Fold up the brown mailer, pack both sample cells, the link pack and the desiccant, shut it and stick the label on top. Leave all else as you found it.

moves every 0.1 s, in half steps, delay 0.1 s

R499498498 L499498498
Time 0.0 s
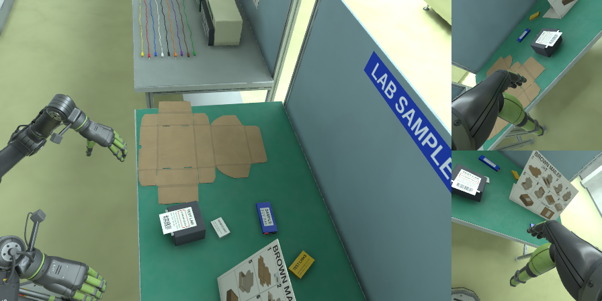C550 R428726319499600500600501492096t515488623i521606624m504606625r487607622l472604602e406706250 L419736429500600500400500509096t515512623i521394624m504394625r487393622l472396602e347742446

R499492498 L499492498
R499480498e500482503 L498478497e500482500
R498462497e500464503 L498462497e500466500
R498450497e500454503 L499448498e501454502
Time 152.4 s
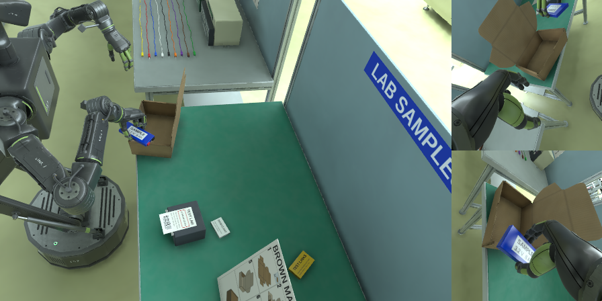C550 R438740467521597489543501590051t516515624i523581625m506581625r490542556l478542551e415708372 L407731555500600500418500557073t515497624i524409626m506409625r490460566l478461559e334718607

R507496637502472499500
R508498635502472499500
R508498632502474499500
R517506617502474499500
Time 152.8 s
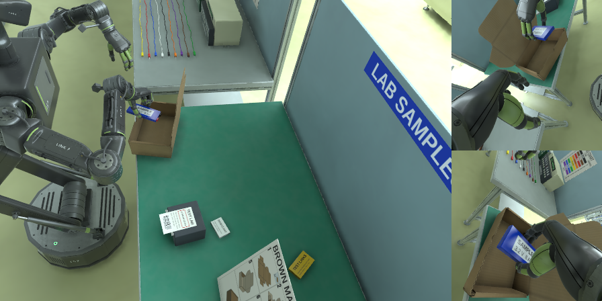C550 R440740496523597494524501597051t515516624i523581625m506581625r490543556l478542551e430710399 L407731555500600500418500557073t515497624i524409626m506409625r490460566l478461559e334718607

R544528575502474499500
R562552530503478498500
R548574503t502522496i499486499m500490498e492536496
R522586495e489542493
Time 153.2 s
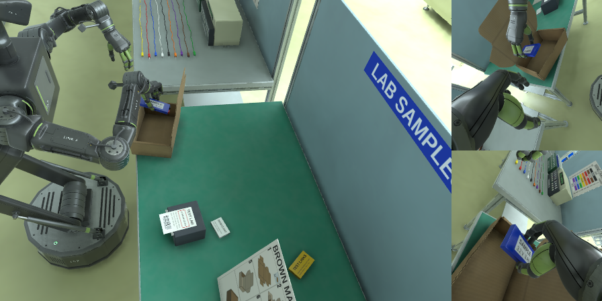C550 R449749511524597497508501600049t514516624i524582625m506579625r490543555l478542551e433713414 L407731555500600500418500557073t515497624i524409626m506409625r490460566l478461559e334718607

R505590493e487548493
R499588496e485548497
R498576497500498500500
R500560497
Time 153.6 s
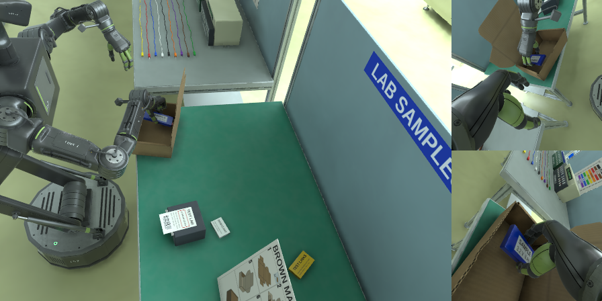C550 R450768511524597498507500600049t514516624i524581626m507578625r490543555l478542551e430723413 L407731555500600500418500557073t515497624i524409626m506409625r490460566l478461559e334718607

R500544497
R499530496
R498516497
R498510497
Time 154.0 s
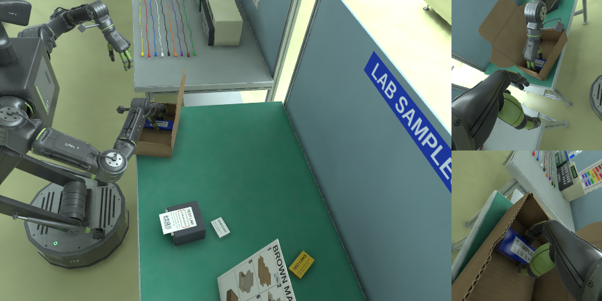C550 R450776511524597499507499600049t514515624i524580626m506578624r490543555l478542551e428728413 L407731555500600500418500557073t515497624i524409626m506409625r490460566l478461559e334718607

R499510496
hold
R499498498500500500500t503523495i499488498m500492498
hold
hold
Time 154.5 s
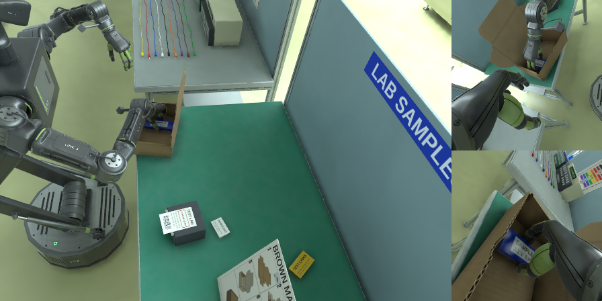C550 R450776511525597500506498600049t515515624i524580626m507578625r490543555l478542551e428728412 L407731555500600500418500557073t515497624i524409626m506409625r490460566l478461559e334718607

hold
hold
R499498498500500500500
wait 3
Rt502516498i499491499m500494499
Rt501505500i500497500m500498500
Rt500499500i500501500m500501500
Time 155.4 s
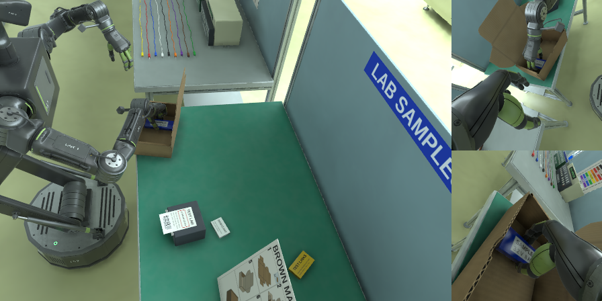C550 R450776511525597500506498600049t515516624i524581625m507578624r490543555l478542551e428728412 L407731555500600500418500557073t515497624i524409626m506409625r490460566l478461559e334718607

Rt500497500i500503500m500504500
Rt500494500i500505500m500506500r500500501
Rt500489500i500509500m500511501r500499502l500499501
Rt500492500i500504500m500507501r500498506l500498503
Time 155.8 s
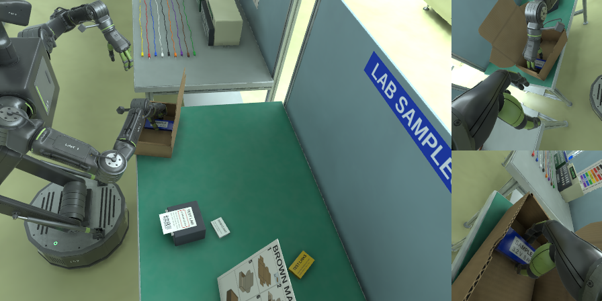C550 R450776511525597500506498600056t515512624i524584626m507581624r490543556l478542551e428728412 L407731555500600500418500557073t515497624i524409626m506409625r490460566l478461559e334718607

Rt500496500r500499504l500498505
Rr500499506l501499503
Rt500501500r500499505l502498504
Rr500499505
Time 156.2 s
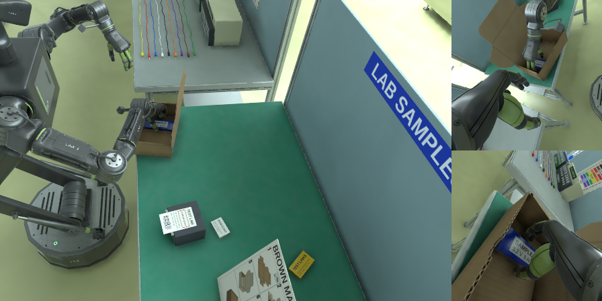C550 R450776511525597500506499600069t515504624i524588626m507588625r490541561l478540555e428728412 L407731555500600500418500557073t515497624i524409626m506409625r490460566l478461559e334718607

Rr500500502l501499503
Rr500500501
hold
Rl500500501
R499496498498500501500
hold
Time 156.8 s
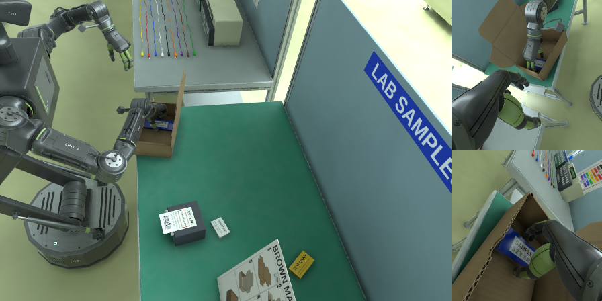C550 R450776511525597500506498600068t515505624i524588626m507588625r490540566l479538559e428728412 L407731555500600500418500557073t515497624i524409626m506409625r490460566l478461559e334718607

R500496497497502500500l500501501
hold
R499498498500500500500
hold
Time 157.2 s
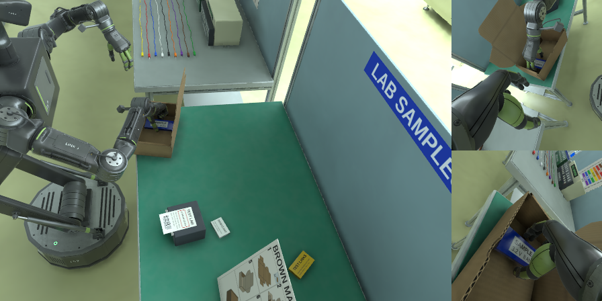C550 R451775511524597498507500600068t515505624i524588626m507588625r490540566l479539560e428728413 L407731555500600500418500557073t515497624i524409626m506409625r490460566l478461559e334718607

R498486497
R498468494
R499442496
R498416497
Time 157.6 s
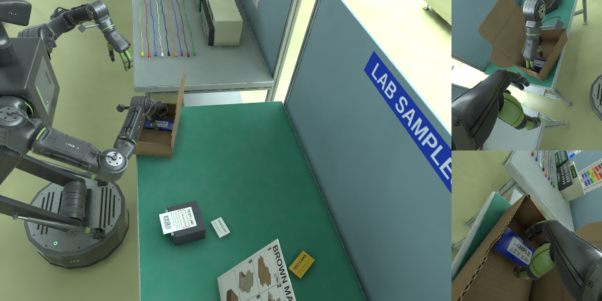C550 R450773511524597498507500600068t515505624i524588626m507588625r490540566l479539560e428726413 L407731555500600500418500557073t515497624i524409626m506409625r490460566l478461559e334718607

R499396498
R499394498
R496422498
R496464498
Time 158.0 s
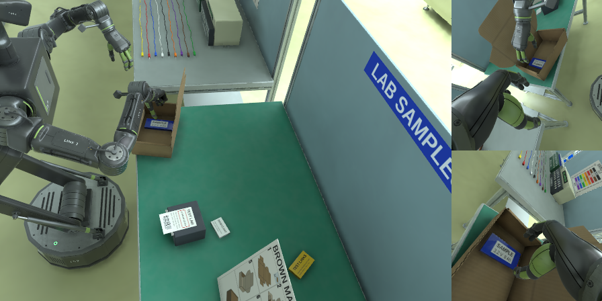C550 R451753510524597498507500600068t515505624i524588626m507588625r490540566l479539560e432717413 L407731555500600500418500557073t515497624i524409626m506409625r490460566l478461559e334718607

hold
hold
hold
R493496495501500502500
R468482472501502507500
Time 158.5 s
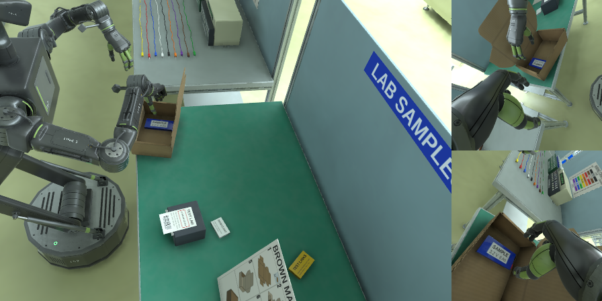C550 R450749510524597498507500600068t515505624i524588626m507588625r490540566l479539560e432715413 L407731555500600500418500557073t515497624i524409626m506409625r490460566l478461559e334718607

R440468448503502513500e495486455
R428460435502502516500
R425458435501502517500
R423460436501502517500
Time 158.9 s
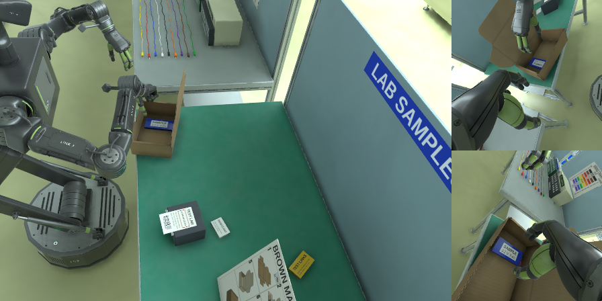C550 R440744502517599499508499600068t515505624i524588626m507588625r490540566l479539560e431713405 L407731555500600500418500557073t515497624i524409626m506409625r490460566l478461559e334718607

R424460437501502517500
R423460436501502517500
R429462439501500517500
R455476459
